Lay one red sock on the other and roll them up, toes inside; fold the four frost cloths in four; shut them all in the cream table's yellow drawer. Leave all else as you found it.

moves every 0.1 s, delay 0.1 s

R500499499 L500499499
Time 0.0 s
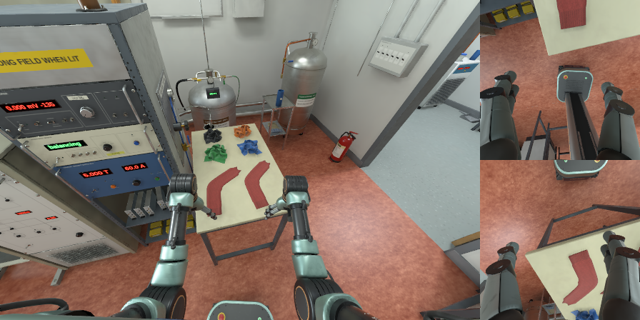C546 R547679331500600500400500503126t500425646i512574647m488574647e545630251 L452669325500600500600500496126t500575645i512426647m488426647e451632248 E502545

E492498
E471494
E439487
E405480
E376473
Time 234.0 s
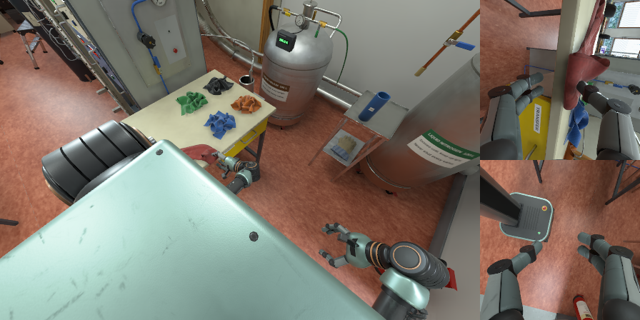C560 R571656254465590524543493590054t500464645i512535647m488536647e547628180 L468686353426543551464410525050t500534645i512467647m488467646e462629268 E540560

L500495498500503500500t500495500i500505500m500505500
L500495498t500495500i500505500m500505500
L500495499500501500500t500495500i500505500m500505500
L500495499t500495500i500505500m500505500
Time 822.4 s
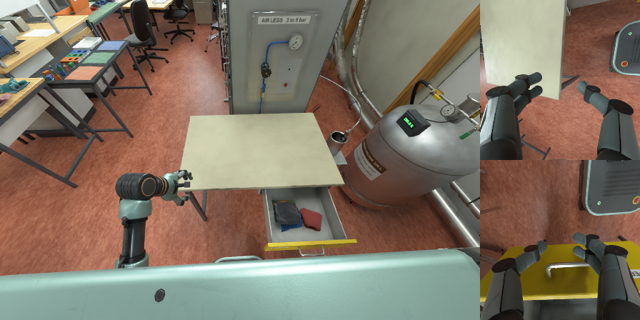C555 R590719252500599510400500497040t500471645i512528646m488528646e596605189 L446648315524588541504541409055t500536645i512465646m488464646e431630219 E497555

R500510511
R500503510
R500500508
R499499508
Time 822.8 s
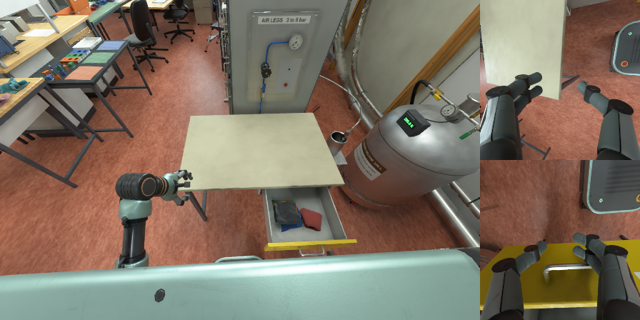C555 R590722257500599510400500496040t500471645i512528646m488528646e593610193 L446648315524588541504541409055t500536645i512465646m488464646e431630219 E497555

R499499507
R499499508
R499499511501500500500
R499499515
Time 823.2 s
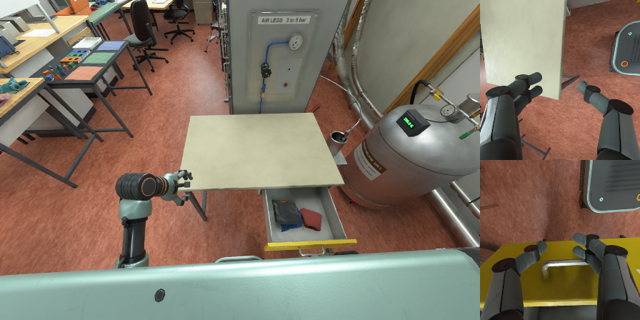C555 R590723259500600510400500496040t500471645i512528646m488528646e592611195 L446648315524588541504541409055t500536645i512465646m488464646e431630219 E497555

R499499521m500500501
R498499524
R498499526502501500500m500499501
R498499529
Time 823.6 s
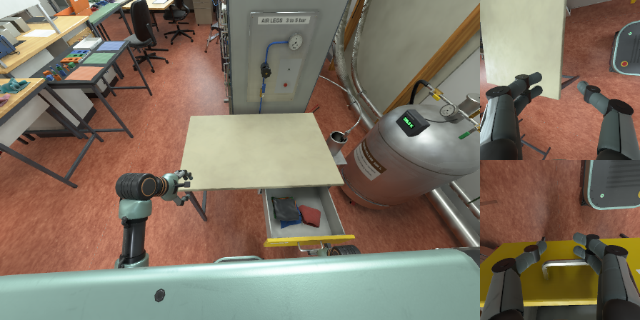C555 R590723265499599510400500495040t500471645i512528646m488529647e592613198 L446648315524588541504541409055t500536645i512465646m488464646e431630220 E497555

R498499532
R497499535502502500500
R497499535
R497498537502501500500
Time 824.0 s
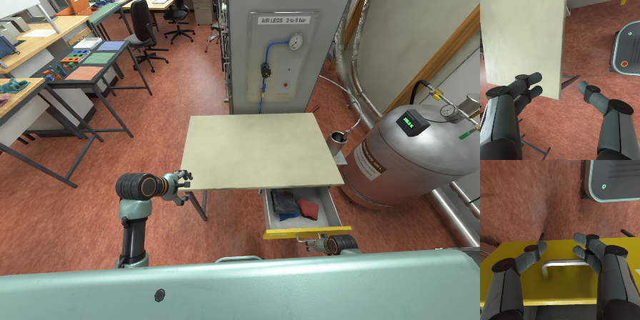C555 R589723275499599512400500495040t500471645i512528646m488528647e590617203 L446648315524588541504541409055t500536645i512465646m488464646e431630220 E497555

R498499536502501500500
R498499536
R498499536502501500500m500499499
R498498536502501500500
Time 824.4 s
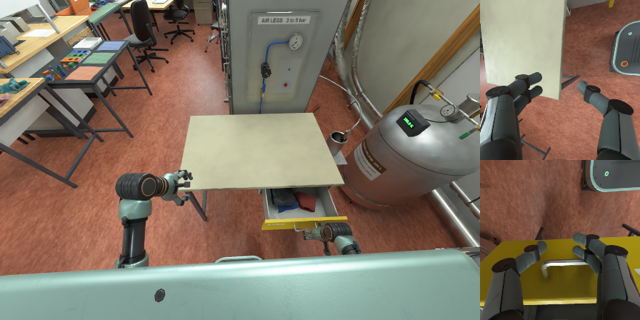C555 R589723287499599514400500495040t500471645i512528646m488528647e588621211 L446648315524588541504541409055t500536645i512465646m488464646e431630220 E497555

R498498535502502500500
R497498536502502500500
R497498536502501500500m500501500
R498498536502501500500
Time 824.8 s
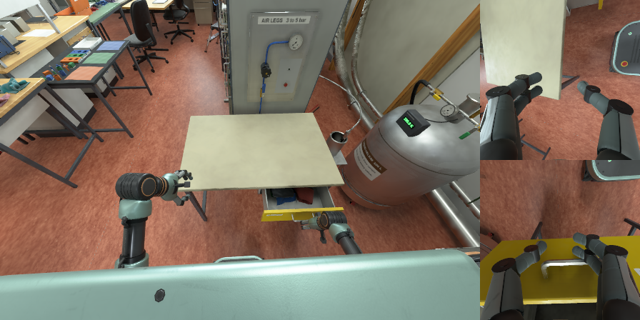C555 R588723299499599516400500494039t500471645i512528646m488527646e586624220 L446648315524588541504541409055t500536645i512465646m488464646e431630220 E497555

R498498535
R497498535502502500500
R497498536503502500500m500501501
R497498535
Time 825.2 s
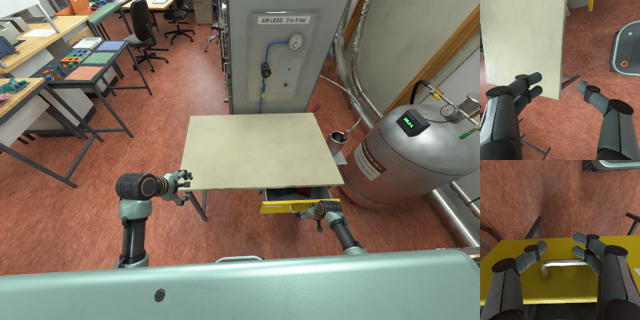C555 R588723311499598517400500494039t500471645i512528646m488527646e583627230 L446648315524588541504541409055t500536645i512465646m488464646e431630219 E497555

R497498533502501500500
R498498529
R498498526502501499500m500502500
R498498522
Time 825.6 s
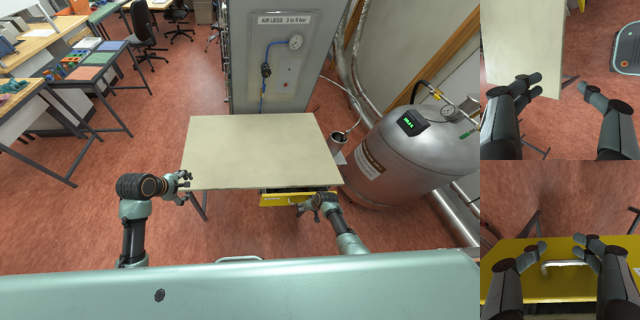C555 R587723321499598519400500494040t500471645i512528646m488527647e581627240 L446648315524588541504541409055t500536645i512465646m488464646e431630219 E497555

R498498517
R498497514
hold
hold
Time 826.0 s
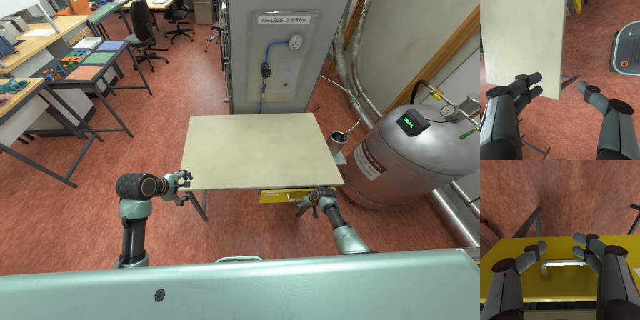C555 R587723326499598520400501494040t500471645i512528646m488527646e579627245 L446648315524588541504541409055t500536645i512465646m488464646e431630219 E497555

Rm500503501
hold
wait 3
R498498506
R498498508
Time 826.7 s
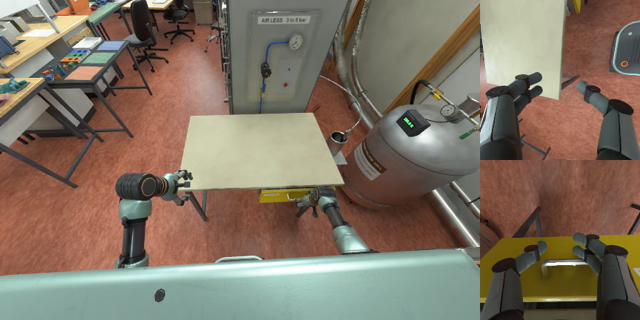C555 R587723326499598520400501494040t500471645i512528646m488528647e579627245 L446648315524588541504541409055t500536645i512465646m488464646e431630219 E497555

R498498511
R498498513
R498498515m500503500
R498498515
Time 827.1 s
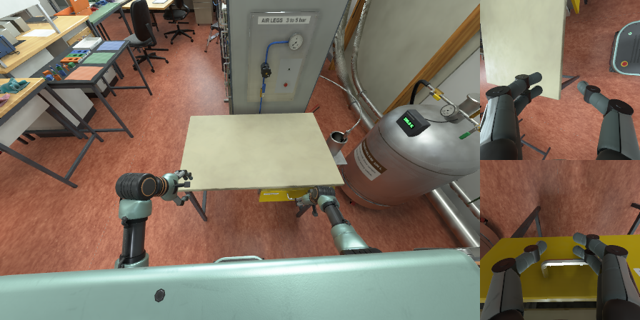C555 R587723328499598520400501494040t500471645i512528646m488528647e579627248 L446648315524588541504541409055t500536645i512465646m488464646e431630219 E497555

R498498514
R497498513m500502500
R497498513
R498497512
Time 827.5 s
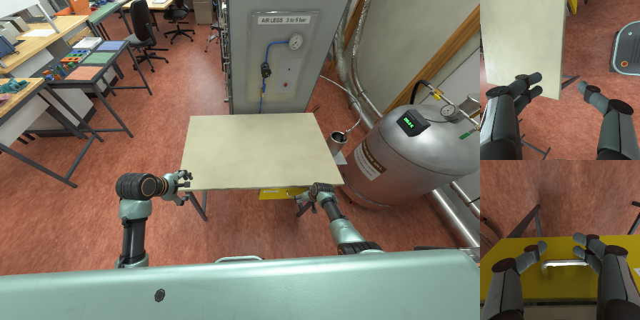C555 R587723331499598520400500494040t500471645i512528646m488528647e578626251 L446648315524588541504541409055t500536645i512465646m488464646e431630219 E497555

R498497511
R498498510
R498497510
R498497509
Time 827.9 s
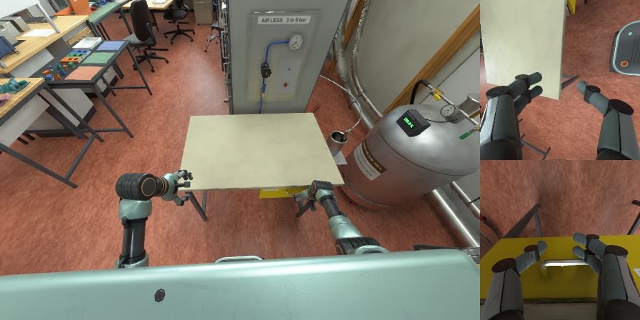C555 R587723333499598520400500494040t500471645i512528646m488528646e577626254 L446648315524588541504541409055t500536645i512465646m488464646e431630219 E497555

R498498508m500503500
hold
hold
hold
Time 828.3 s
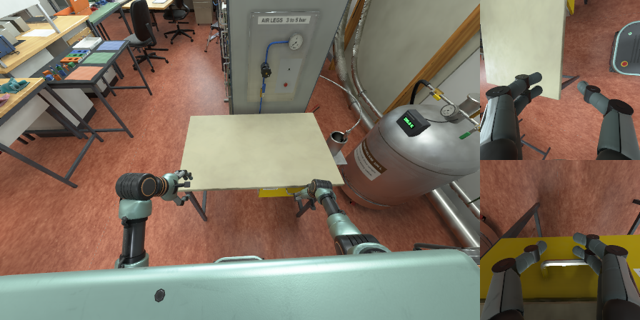C555 R587723335499598520400501494040t500471645i512528646m488527646e577626256 L446648315524588541504541409055t500536645i512465646m488464646e431630219 E497555

R498497506
R498497507m500504501
R498497508
R498497508
hold
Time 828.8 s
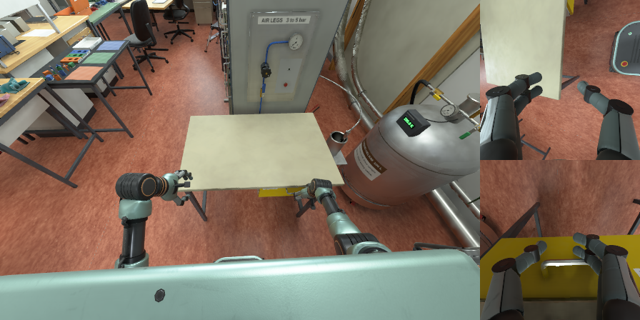C555 R587723336499598520400501494040t500471645i512528646m488528647e577625256 L446648315524588541504541409055t500536645i512465646m488464646e431630219 E497555

hold
hold
R498497508
R498497509
R498497509
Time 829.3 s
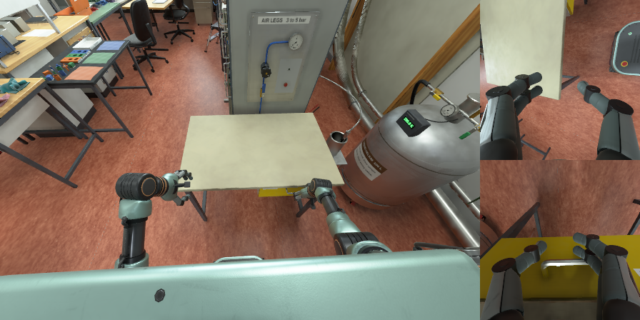C555 R587723336499598519400501494040t500471645i512528646m488528647e577625257 L446648315524588541504541409055t500536645i512465646m488464646e431630219 E497555

hold
hold
R498497500t500491500i500509500m500513500
R499496491t500483500i500518500m500524499
R499497478t500480500i500521500m500532498
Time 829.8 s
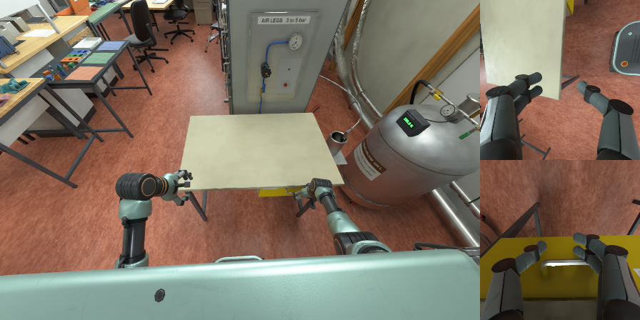C555 R587723336499598520400501493043t500469645i512529646m488529647e577625256 L446648315524588541504541409055t500536645i512465646m488464646e431630219 E497555

R501497467500502500500
R501495463t500492500m500505500
R500492463m500495501
R498489465m500492501
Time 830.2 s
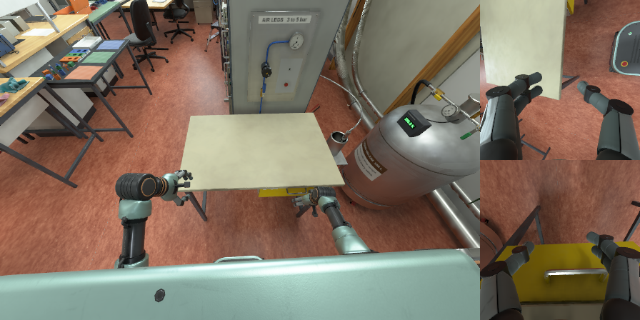C555 R587722324500598521400501495087t500450645i512549647m488558645e580627242 L446648315524588541504541409055t500536645i512465646m488464646e431630218 E497555

R498486467
R497484468500501501500
R496482469
R496480471
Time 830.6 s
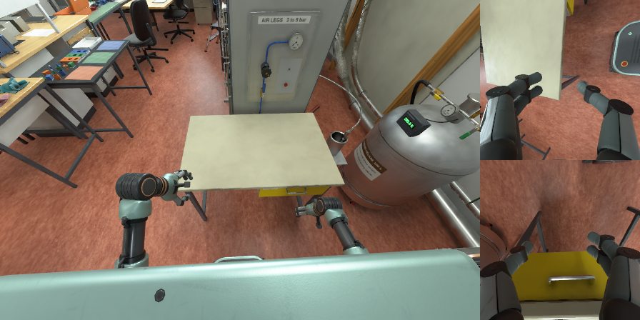C555 R586716311499598521400500496085t500448646i512550646m488551646e584626226 L446648315524588541504541409055t500536645i512465646m488464646e431630219 E497555

R496479472
R497477473
R496475475
R495472477
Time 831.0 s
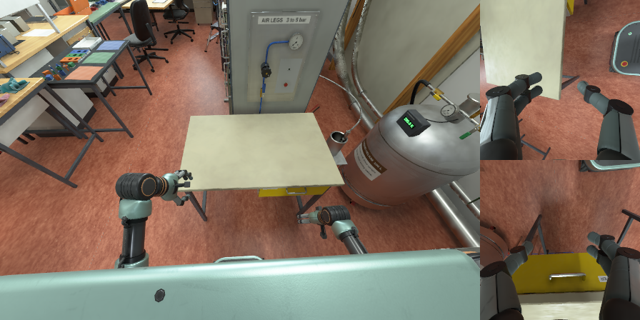C555 R585708300499598521400500497085t500448646i512550646m488551646e590621214 L446648315524588541504541409055t500536645i512465646m488464646e431630219 E497555

R494471479
R496476483
R497483489
R498491495
